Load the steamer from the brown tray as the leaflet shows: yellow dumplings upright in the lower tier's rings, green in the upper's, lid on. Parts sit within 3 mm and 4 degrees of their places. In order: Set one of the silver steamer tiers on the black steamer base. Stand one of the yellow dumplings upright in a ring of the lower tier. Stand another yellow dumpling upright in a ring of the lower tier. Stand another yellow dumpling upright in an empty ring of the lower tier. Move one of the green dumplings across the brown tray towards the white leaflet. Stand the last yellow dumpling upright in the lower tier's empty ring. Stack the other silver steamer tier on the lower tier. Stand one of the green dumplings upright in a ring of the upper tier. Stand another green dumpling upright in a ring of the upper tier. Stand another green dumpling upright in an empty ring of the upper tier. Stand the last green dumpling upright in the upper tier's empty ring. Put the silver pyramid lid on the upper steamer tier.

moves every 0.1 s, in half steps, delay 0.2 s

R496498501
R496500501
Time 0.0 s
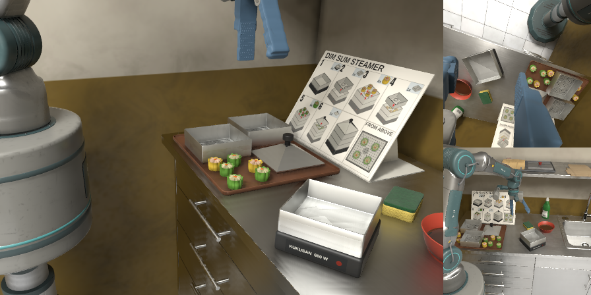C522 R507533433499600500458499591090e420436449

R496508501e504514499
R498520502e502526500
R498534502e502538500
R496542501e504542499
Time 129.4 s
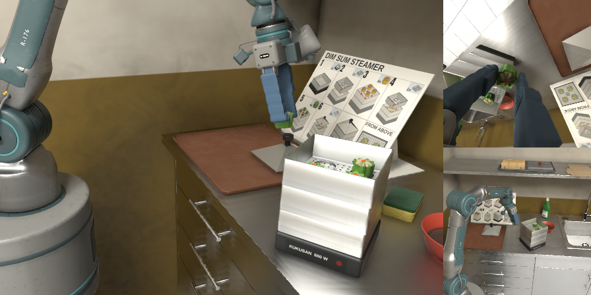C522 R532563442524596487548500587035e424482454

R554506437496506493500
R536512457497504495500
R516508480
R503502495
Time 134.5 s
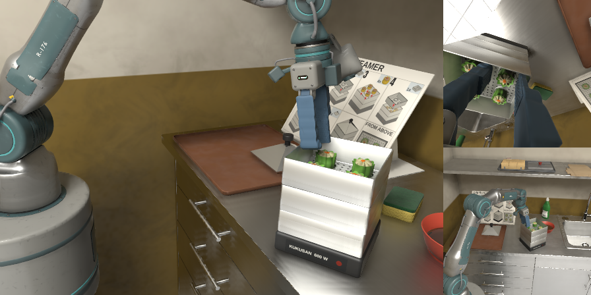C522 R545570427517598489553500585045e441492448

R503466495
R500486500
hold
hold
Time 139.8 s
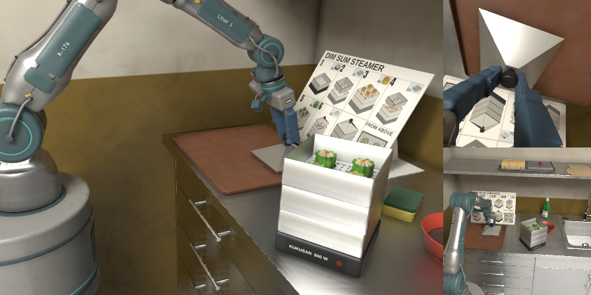C522 R542600508529595512462500592028e442495475

R496456499
R498470500
hold
hold
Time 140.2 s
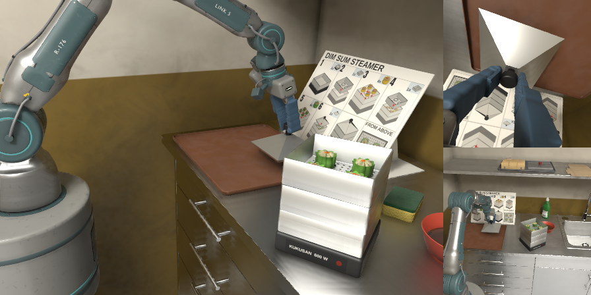C522 R542591508530595512462500592028e439492474

hold
R498476498
R497454497
R498432490502504498500
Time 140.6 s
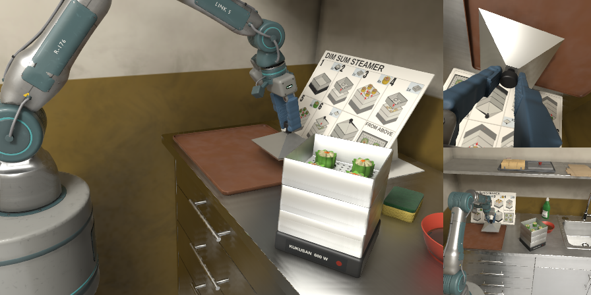C522 R542591508530595512462500592028e439492474

R500422482503506495500
R502414471503508493500
R504416460502510491500
R504418446503516487500
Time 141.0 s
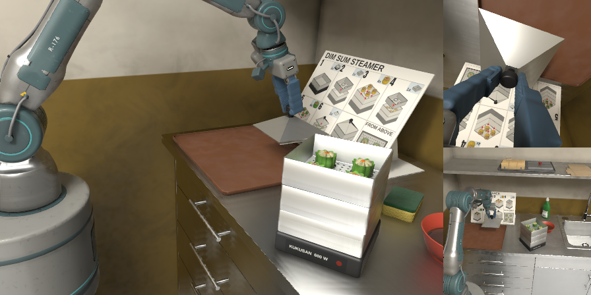C522 R543577506532594513464500593028e435489472

R506422433505520485500
R507430419503524485500
R509440410501526487500
R508452404500526492500
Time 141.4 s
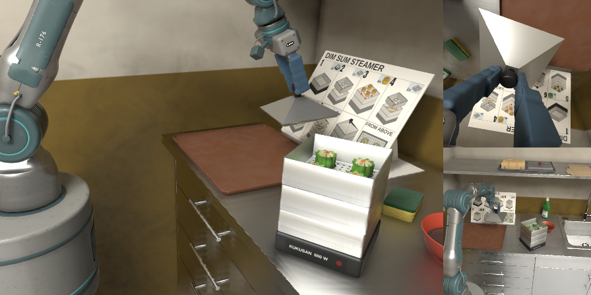C522 R545559491543590510479500598028e425483465

R507460400501528496500
R506468396500530498500
R505476394498530500500
R505484392499530504500
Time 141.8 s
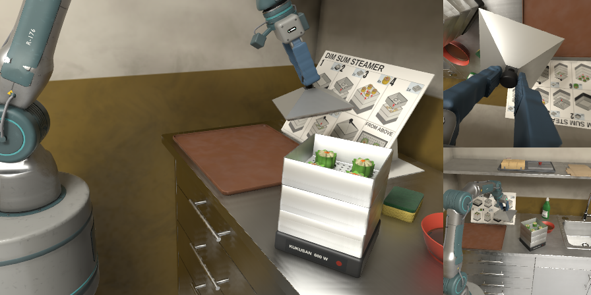C522 R547551470548588502499499600028e422481460

R505490392499532506500
R505496392500532508500
R503498393500530508500
R501500393502530510500
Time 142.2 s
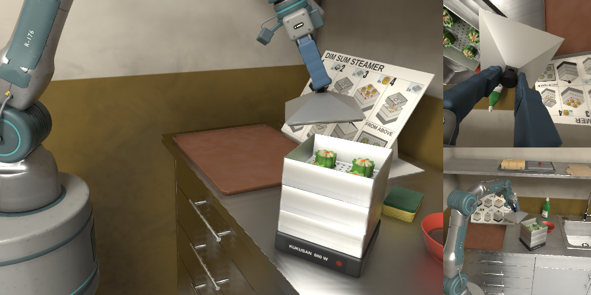C522 R548549450544590493519499598028e425482456

R502500395502532510500
R504502397502530510500
R503502401504528507500
R501500420503524505500
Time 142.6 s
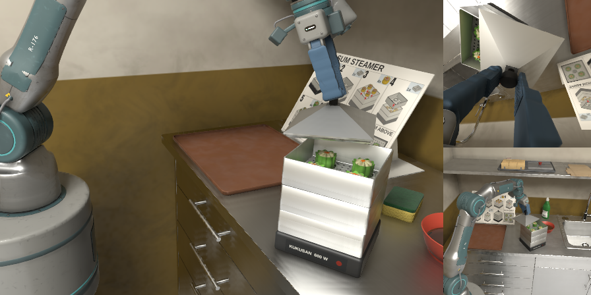C522 R550550425533593485543499590028e435488448

R498498445501516504500
R498496474498508502500
hold
hold
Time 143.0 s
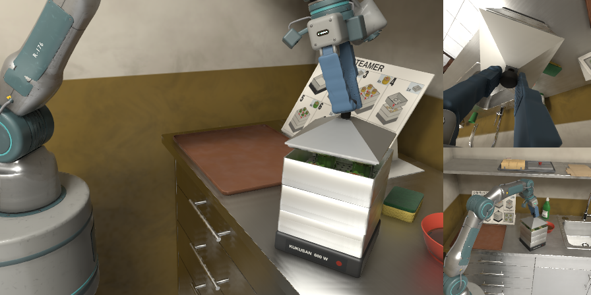C522 R551550412528595483554499584028e440492443

hold
hold
hold
R497496503
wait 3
R495506503
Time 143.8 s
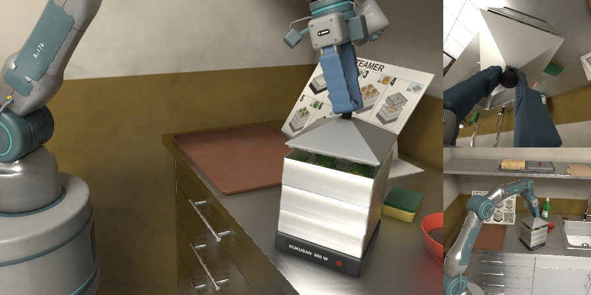C522 R551550412528595483554500584028e440492444

R495516503
R494518501
R494514501
R496510501
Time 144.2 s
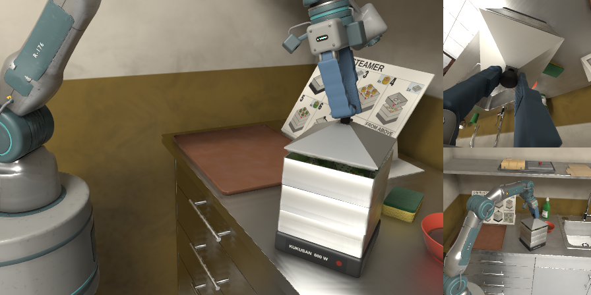C522 R551553412528595483554500584028e440492444

R497508503
R497504505
R495498505
hold
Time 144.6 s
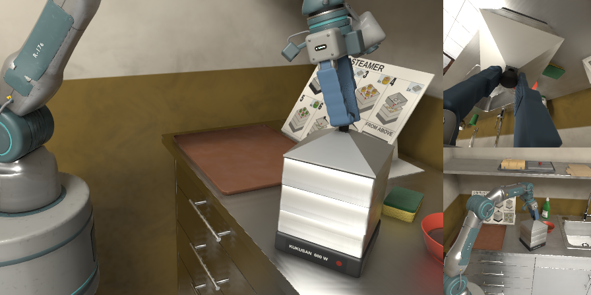C522 R551556412528595483554500584028e440492444

R495496503502500500500
R496498501
R498500500
hold
